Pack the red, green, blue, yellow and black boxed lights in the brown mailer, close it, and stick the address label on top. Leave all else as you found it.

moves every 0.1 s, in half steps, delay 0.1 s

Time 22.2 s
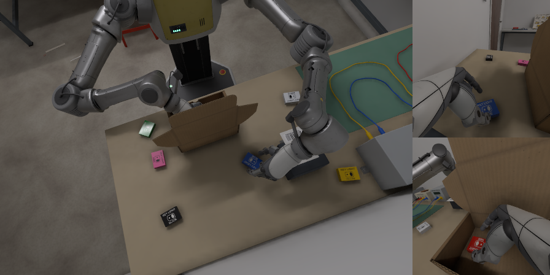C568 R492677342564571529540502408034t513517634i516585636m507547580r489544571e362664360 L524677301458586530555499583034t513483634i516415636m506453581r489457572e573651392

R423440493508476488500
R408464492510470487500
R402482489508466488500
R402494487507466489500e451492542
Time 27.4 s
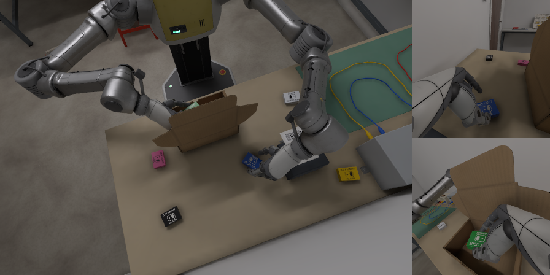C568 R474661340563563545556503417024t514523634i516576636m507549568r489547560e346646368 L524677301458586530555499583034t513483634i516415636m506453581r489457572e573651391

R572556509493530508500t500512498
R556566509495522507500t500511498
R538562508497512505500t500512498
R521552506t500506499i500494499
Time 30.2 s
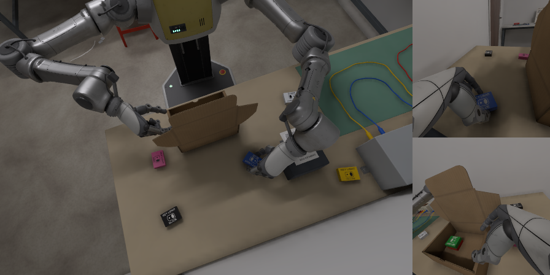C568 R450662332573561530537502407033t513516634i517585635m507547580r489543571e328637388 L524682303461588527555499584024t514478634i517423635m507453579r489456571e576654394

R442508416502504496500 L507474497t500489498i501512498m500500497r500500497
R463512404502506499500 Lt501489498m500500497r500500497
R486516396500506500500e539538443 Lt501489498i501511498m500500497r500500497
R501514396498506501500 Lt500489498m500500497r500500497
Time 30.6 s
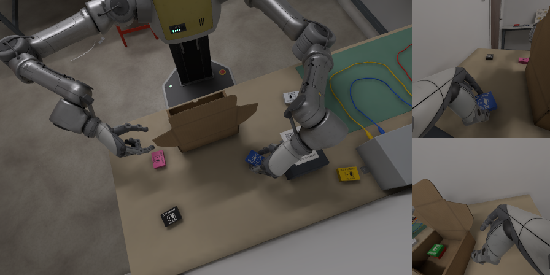C568 R437663315576558529535502406033t513516634i517585635m507547580r489543571e328639388 L525676302461588527555499584022t514477634i516424635m507453575r489456567e575650393

R514514396498504504500 Lt500489498m500500497r500499497
R520514394 Lt500489498m500500497r500499497
R527514393498498507500 L501498504t500489498m500500497r500499497
R535514394496494508500 Lt500489498m500500497r500499498
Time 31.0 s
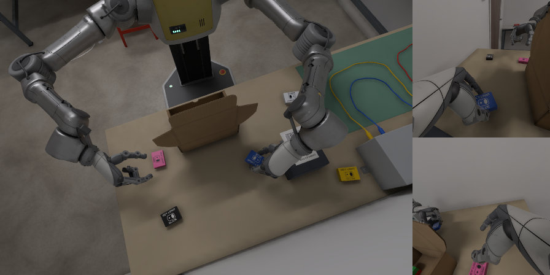C568 R438666293576558528533502406033t513516634i517585635m507547580r489543571e339647375 L525676302461588527555499583023t514477634i516424635m507453571r489456563e575650393

R542512396495490509500 Lt500489498m500499498
R546514401495488509500 Lt500489498m500499498r500498499
R546516411495488509500e644492427 Lt500489498
R543520419495488509500 Lt500489498
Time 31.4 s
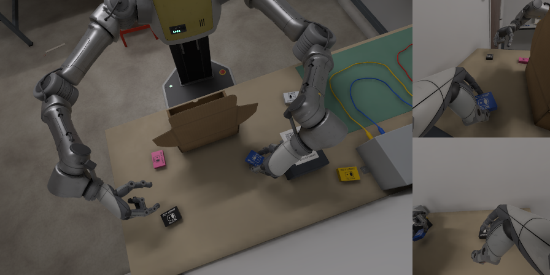C568 R444670271571562532539502408033t513516634i517585635m507547580r489543571e361652359 L525676302461588527555499584023t514477634i516424635m507452568r489454561e576651393

R535524441496490508500 Lt500489498
R527530463497494505500 Lt500489498
R515522483497498505500 Lt500489498
R506508498 Lt500489498
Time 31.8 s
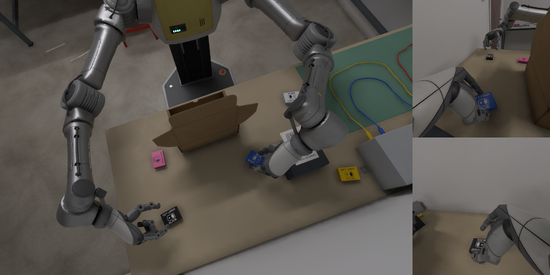C568 R450674259567565536546502411033t513516634i517585635m507547580r489543571e389647349 L525676302461588527555499583023t514477634i516424635m507452568r489453560e576650393

Lt500489498
Lt500489498
Lt500489498
Lt500489498
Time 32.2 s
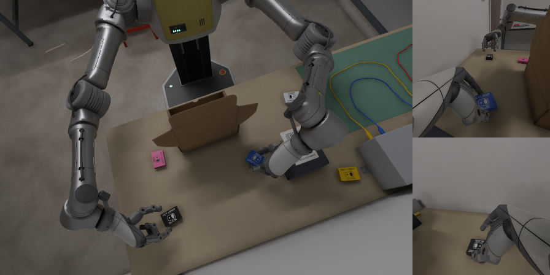C568 R451677257565567535546502411033t513516634i517585635m507547580r489543571e392647348 L525676302461588527555499583023t514477634i516424635m507452568r489453560e576650393

R502496509 Lt499489498
R502496512 Lt499489498
Lt499489498
Lt499489498
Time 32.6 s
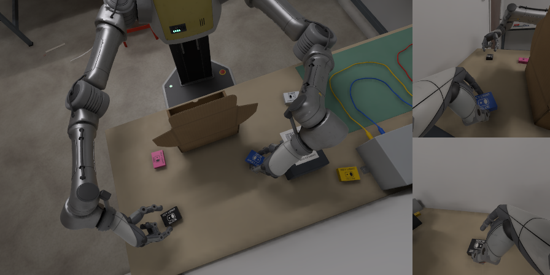C568 R452676257565567535546502411033t513516634i517585635m507547580r489543571e391647348 L525676302461588527555499583023t514477634i516424635m507452568r489453560e576650393

Lt499489498
Lt499489498
L498492504t499489498
L492472506501496502500t499489498
L485444507504492505500t499489498
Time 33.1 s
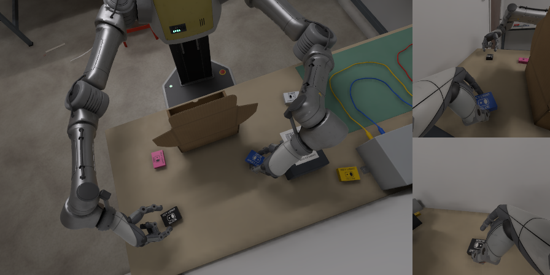C568 R451677257565567535546502411033t513516634i517585635m507547580r489543571e390648348 L525676302461588527555499583023t514477634i516424635m507452568r489453560e576650393

L476418509503488507500t499489498
L469400512505486509500t499489498
L466392515506486511500t499489498e495452497
L465390518506484511500t499489498e497450500
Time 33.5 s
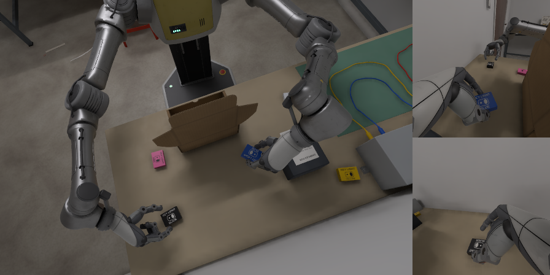C568 R451677257565567535546502411033t513516634i517585635m507547580r489543571e390648348 L521664303456586526550499587023t514477634i516424635m507452568r489453560e576644394

L465392520506484511500t499489498e498452504
L462394523504482512500t499489498
L462392526504482512500t499489498
L460394530504480512500t499489498
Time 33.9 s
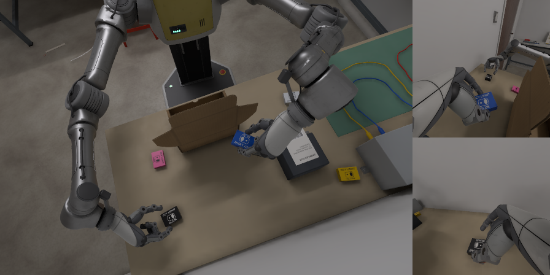C568 R451677257565567535546502411033t513516634i517585635m507547580r489543571e390648348 L514642306447581524540498592023t514477634i516424635m507452568r489453560e577634395

L456398535503478510500t499489498
R501498507 L454404542502476512500t499489498
L450412556502474512500t499489498e517456525
L447426568502470512500t499489498e523460528
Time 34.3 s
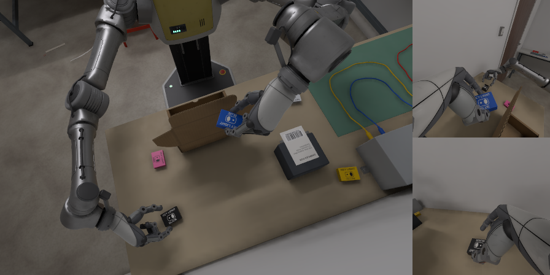C568 R451677257565567535546502411033t513516634i517585635m507547580r489543571e390648348 L503618313437576516523498597023t514477634i516424635m507452568r489453560e579625397

L443454585502466509500t499489498
L442486593501464504500t499489498
L440522595501464502500t499489498
L441548583500468500500t499489498
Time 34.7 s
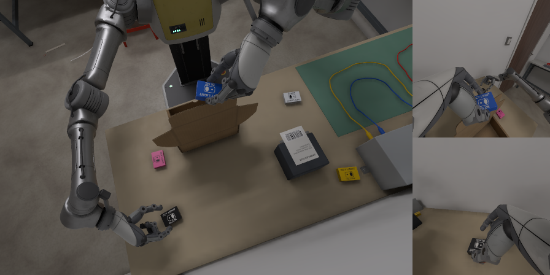C568 R451677257565567535546502411033t513516634i517585635m507547580r489543571e390648348 L492608328431573501500499600023t514477634i516424635m507452568r489453560e585618405

L448576563502472499500t499489498
L455594539502476496500t499489498
L464606516504482492500t499489498
L470610501504486492500t498489498i501511497
